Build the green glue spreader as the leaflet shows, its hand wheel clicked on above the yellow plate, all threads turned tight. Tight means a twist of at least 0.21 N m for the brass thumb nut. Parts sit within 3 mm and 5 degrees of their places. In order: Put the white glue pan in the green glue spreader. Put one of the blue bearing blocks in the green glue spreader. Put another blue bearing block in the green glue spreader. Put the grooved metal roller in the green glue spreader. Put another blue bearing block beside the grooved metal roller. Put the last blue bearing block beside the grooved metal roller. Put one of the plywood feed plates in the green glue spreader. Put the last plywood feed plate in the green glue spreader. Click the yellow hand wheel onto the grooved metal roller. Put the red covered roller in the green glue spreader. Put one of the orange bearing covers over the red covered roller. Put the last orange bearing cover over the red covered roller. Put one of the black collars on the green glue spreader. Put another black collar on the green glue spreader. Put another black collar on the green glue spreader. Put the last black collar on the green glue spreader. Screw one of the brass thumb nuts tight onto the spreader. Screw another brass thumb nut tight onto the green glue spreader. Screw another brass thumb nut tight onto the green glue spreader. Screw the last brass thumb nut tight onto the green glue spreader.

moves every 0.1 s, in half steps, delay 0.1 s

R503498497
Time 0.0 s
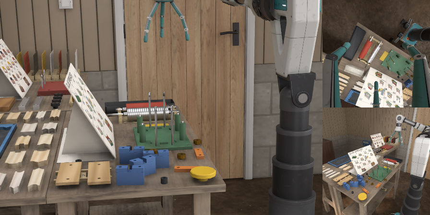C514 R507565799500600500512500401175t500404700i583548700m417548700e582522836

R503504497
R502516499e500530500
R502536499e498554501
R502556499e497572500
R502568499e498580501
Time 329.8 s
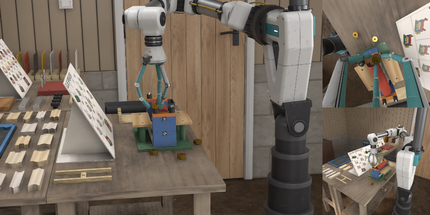C514 R496610697500600500418500557033t500477700i520512699m479511699e523525780

R503496497500334500500e505514512
R503498500500334500500
R502498499500360500500
R503498497500406500500
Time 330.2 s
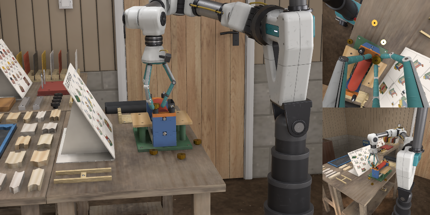C514 R496610697500600500403500474033t500477700i520512699m479511699e523527781

hold
hold
hold
hold
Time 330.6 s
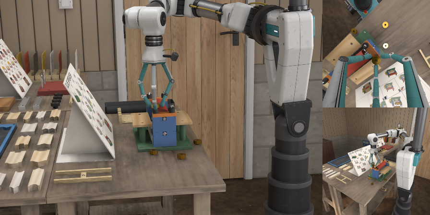C514 R496610697500600500411500455033t500477700i520512699m479511699e523528781

hold
Rt500506500i496498500m505498500
Rt500511500i491495500m509495500
Rt500506500i495497500m506497500
Rt500506498i494496498m507496498
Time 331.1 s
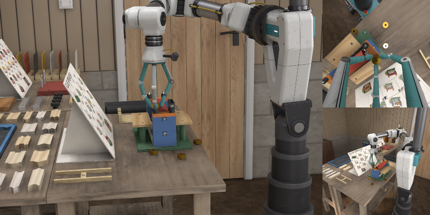C514 R497610697500600500411500455024t500482700i516509700m483509700e523528781

R502498499t500513494i484491493m517490492
Rt500522491i474485488m527485487
R502498499501522502500e504492502
R502496499501562502500t500520493m525486489
R500496497501602502500m525485489
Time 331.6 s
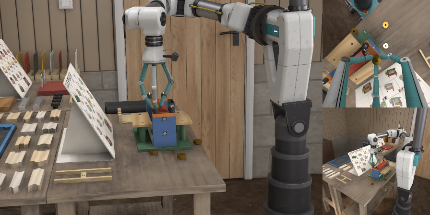C514 R497610697500600500409500459021t500483699i515508699m485509699e523527781

R502496499500628500500i474488489m524484489
R502496499500638500500t500513495i481494493m515488493e505490503
R502496499500642500500t500514495i480494492m516487492
R502496499500644500500t500516494i477492491m519485491
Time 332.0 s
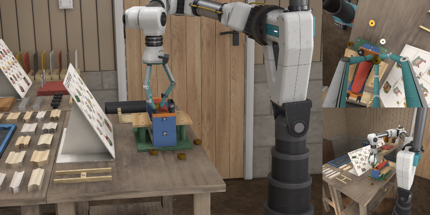C514 R496610697500600500403500523022t500483699i516507699m485510699e523526780

R502496499500644500500t500519493i474491489m522484489
R502496499500644500500t500520493i473490489m523483489e505492503
R503496500500642500500
R503496500500642500500
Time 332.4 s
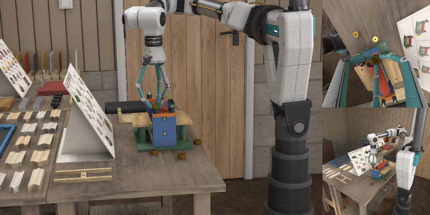C514 R496610697501600500446500584021t500483698i515507698m485509699e523525780

R504496499500644500500e507488502
R504496499500644500500
R504496499503644500500
R504496499502642499500
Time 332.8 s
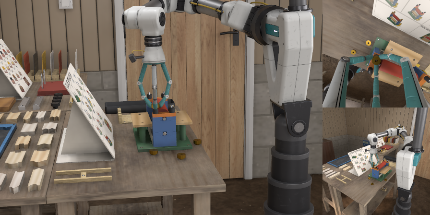C514 R496610697501600500528500596021t500483698i515507698m485509699e523523780

R504494499500642500500e506488500
R504494499500632500500i473491489m523483489
R504494499500614500500
R504496499500598500500
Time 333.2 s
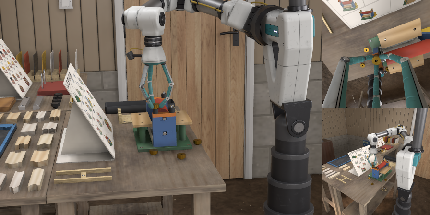C514 R496610697501600500580500560021t500483698i515507698m485509699e524521780

R504496499500586500500
R504494499500580500500e506492500
R503494497500578500500
R503494497500578500500t500519493i473492489m523482488
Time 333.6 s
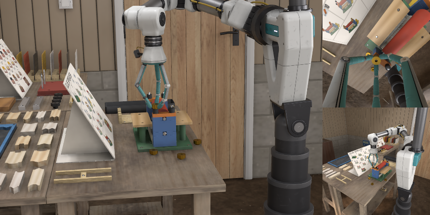C514 R496610697501600499598499517021t500483698i515507698m485509699e524520780

R503494497500578500500
R503494497500578500500
R503494497500578500500i471494489m522480489
R503494497500578500500e505494503
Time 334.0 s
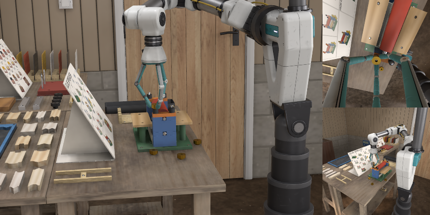C514 R496610697500600499597499476021t500484698i516506698m486510699e524519780

R505494496500578500500t500518494i470496489m521478488
R505494496500570500500
R505494496500556500500i469497489m520476488
R503494497500542500500i469499489m519475488
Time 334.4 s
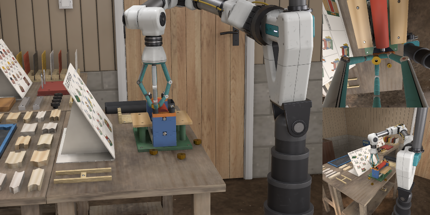C514 R496610697500600499581499441021t500484698i516504698m487511699e524518780

R503496497500532500500
R502496496500528500500i468501489m518473488
R502494496500528500500e504494502
R503498497500498500500i468503489m518472488
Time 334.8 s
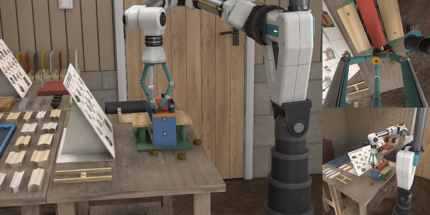C514 R496610697500600499569499428021t500484698i516504698m487512699e524518779

hold
Ri467504488m517470487
hold
hold
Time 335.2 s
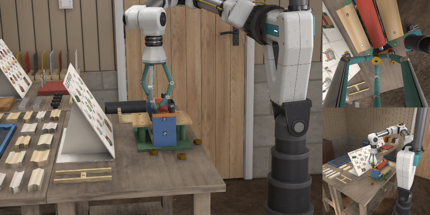C514 R496611698500600499571499430021t500484698i515505698m485511699e524517779

Rt501514496i476499492m518479490
Rt500505498i491500497m506491497
Rt500499500i500501500m499500500
Rt500499500i501501500m498500500
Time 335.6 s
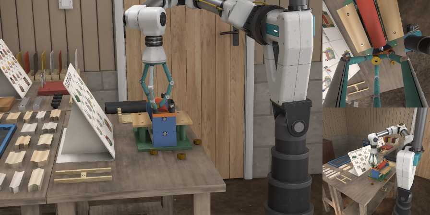C514 R496611697500600499571499430023t500482698i517504698m485512699e524517779

Rt500499500i501502500m498500500
Rt500498500i501502500m498500500
R502494499i500502500m498501500
R502476499500494500500t500495500i504506500m495502500
R502454499500486500500t500495501i504506501
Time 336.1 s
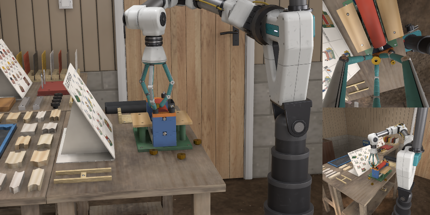C514 R496610697500600499571499430030t500479698i519508698m481513699e525517779

R505448490501464502500t500496501
R511458482501440502500t500498501m498500501
R519478467501420502500i500501500
R527500455500410500500t500499500i500501500
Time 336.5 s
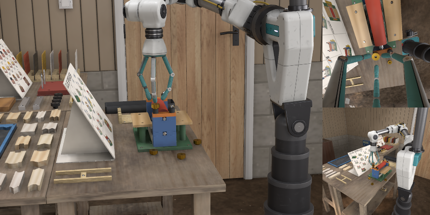C514 R497603695500600499587500450039t500474700i522512699m477514700e525516779

R529512445500406500500
R531520441500406500500e465508464
R531520441501406502500e466502461
R533522441498406501500e468504461
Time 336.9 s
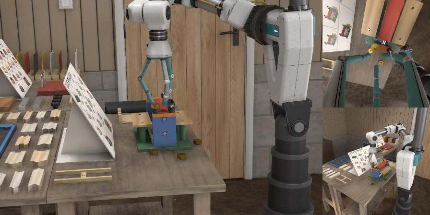C514 R501606687500600500600500498039t500474699i522513699m477514700e519516772

R536520441498404501500
R536522441498404501500
R536524444500404500500
R535526446500406500500
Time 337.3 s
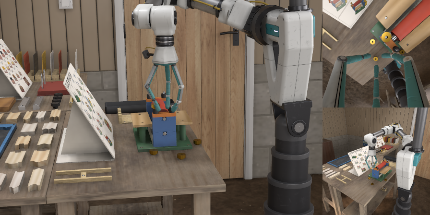C514 R506610678500600500588500548039t500474699i522513699m477514700e513517765

R534530451500406500500
R531534457498406501500e474520464
R526540463498406501500
R525544470498406501500
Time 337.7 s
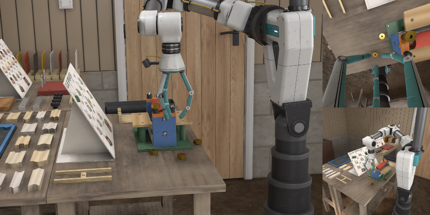C514 R511615672500600500554500584039t500474699i522513699m477514700e508520757

R521550479500404500500
R519554486500404500500
R519558494500404500500e488534492
R517562498500406500500
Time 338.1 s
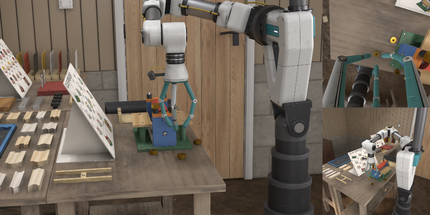C514 R514623669501600500505500600039t500474699i522513699m477514700e504526753

R515564502498408501500
R513564502498410501500
R511558504501420502500
R508548503501434502500
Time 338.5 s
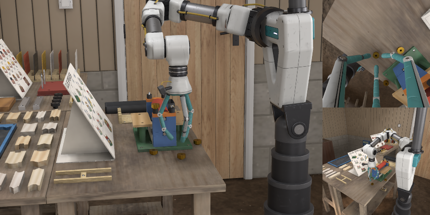C514 R516633670500600500458501591039t500474699i522513699m477514700e503531752

R506540500501454502500
R504532499500472500500
R504522499e500512503
R502512499500494500500e501502504
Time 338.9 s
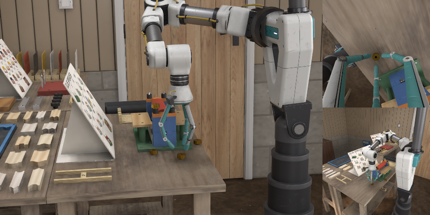C514 R516639670501600500441500580039t500474699i522513699m477514700e502535751

hold
hold
hold
hold
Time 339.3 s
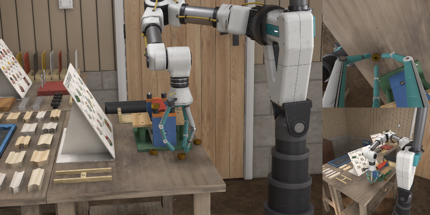C514 R516640670500600500440500580039t500474699i522513699m477514700e502534751

hold
R504510499
R504524499
R504536499
R503536500
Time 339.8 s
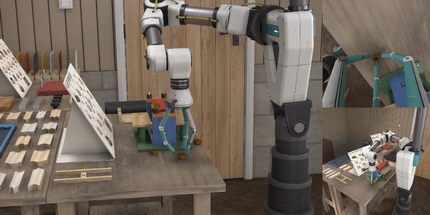C514 R516643670500600500440500580039t500474699i522513699m477514700e501536750

R502526499
hold
hold
Rt500503500i498499500m503498499
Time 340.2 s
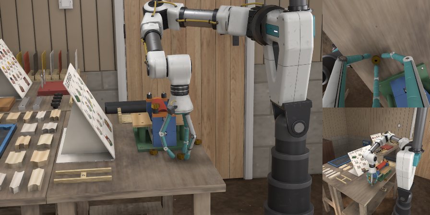C514 R516646670500600500440500580039t500474699i522513699m477514700e501538750

Rt500508500i493496500m508495499
Rt500503500i499499500m502499500
Rt500504499i494496499m506496499
Rt500509497i489494496m512493496
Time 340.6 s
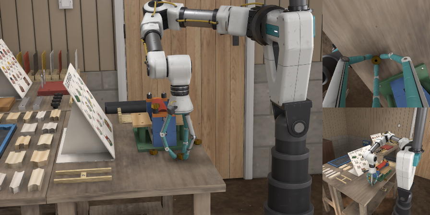C514 R516646670500600500440500580029t500479699i518510699m482511699e501538750

Rt500509498i489494497
Rt500506499i493496498m508495498
Ri492496498
Rt500506498m508494497
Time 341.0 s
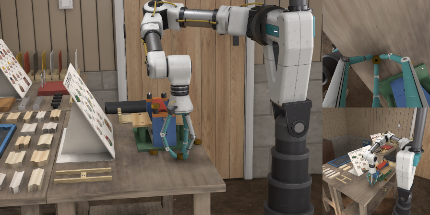C514 R516646670500600500440500580024t500482699i516509699m484510699e501538750

Ri491495497m509494497
hold
hold
R502476499500490500500t500507498m510494496
R502450499500478500500i491495497
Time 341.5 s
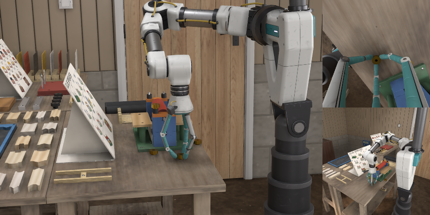C514 R516646670500600500440500580023t500482699i516509699m484509699e501538750

R502422499500454500500i490494497
R503404500501434502500
R501396502501418502500t500509498i488494496m512493496
R501394504500410500500e525440531
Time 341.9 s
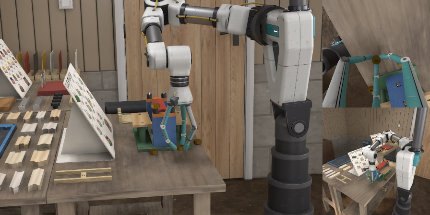C514 R516635670500600500422500563023t500482699i516508699m485509699e503531752

R500400516500408500500
R495408528500408500500t500509497i488493496
R491418545500406500500
R489428560502406499500e550486581
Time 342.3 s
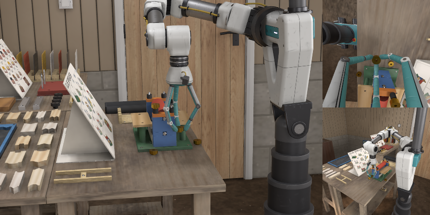C514 R516620673500600500402500519023t500482699i515509699m485509699e508524759

R485438574502406499500e559492592
R483446584503406500500
R483452590501408502500
R484456588501410502500
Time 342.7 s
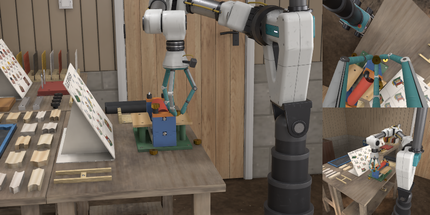C514 R513611684500600500405500470023t500482698i515509699m485510699e517523774

R485464577500424500500
R488472562502438499500
R493488541503458500500
R497502524503472500500
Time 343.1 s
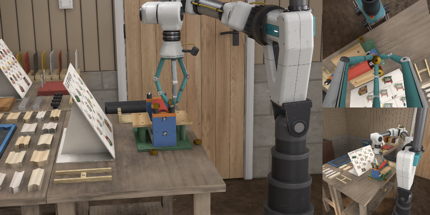C514 R511606696500600499424500435023t500482698i515509699m485510699e526526784

R499506511
hold
hold
hold
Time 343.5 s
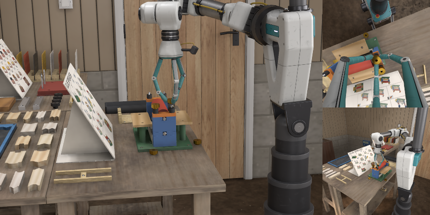C514 R510606699500600500430500428023t500482698i515509699m485510699e527527785

hold
R503500497
R504502499
R504504499
R504506499
R504508499
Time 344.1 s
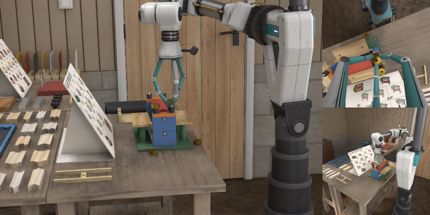C514 R510607699500600500430500428023t500482698i515509699m485510699e527527785

R503508497
R503508497
R503510497
Re507498508
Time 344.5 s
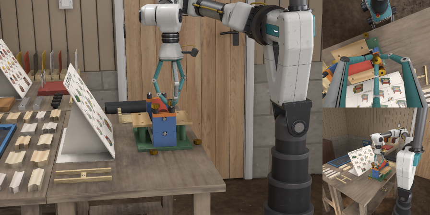C514 R510609699500600500430500428023t500482698i516509699m485510699e527528785

R503504500
R502496499e505504506
hold
hold
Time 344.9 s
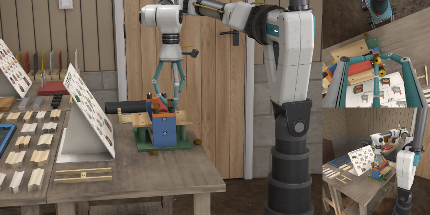C514 R510609699500600500430500428023t500482698i516509699m485510699e527528785

hold
hold
hold
R503498500500548500500t500508498i487493495m512492496
R503498500500594500500
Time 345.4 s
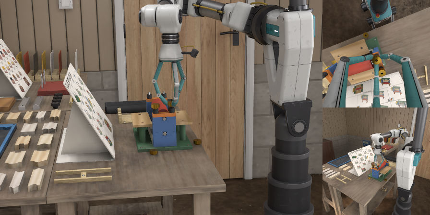C514 R510609699500600500430500428023t500482698i516509699m485510699e527528785

R503498500500634500500e507496502
R503498500500650500500
R502498499500656500500i485495495m510490496
R502498499500660500500e507490502
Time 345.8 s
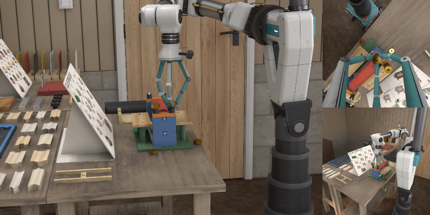C514 R510609699500600500401500487023t500482699i517508699m486510699e527527785

R502498499500660500500
R503498500500660500500
R503498500500660500500e507494502
R503498500500660500500i485497495m510492496
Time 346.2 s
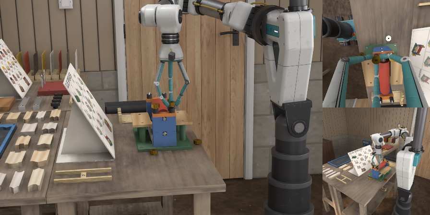C514 R510609699500600500432500573023t500481699i516508699m486509699e527526785

R503498500502660499500e506488500
R503498500500660500500
R503498500500660500500
R503498500501660502500e507490505
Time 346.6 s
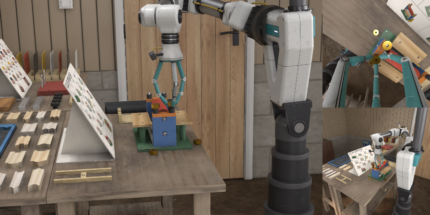C514 R510609699501600500500500600023t500481699i515508698m485508699e528524785

R503498500502660499500i487496496
R503498500502660499500e506486500
R504498499500660500500
R504498499501660502500
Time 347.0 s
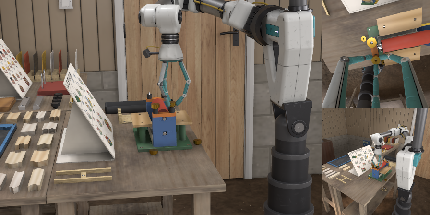C514 R510609699501600500575500566023t500481699i514508698m484508699e528522785

R503496497501660502500i489497497m513493496e505488503
R503496497500660500500
R502498499500658500500e507486502
R503498500500658500500
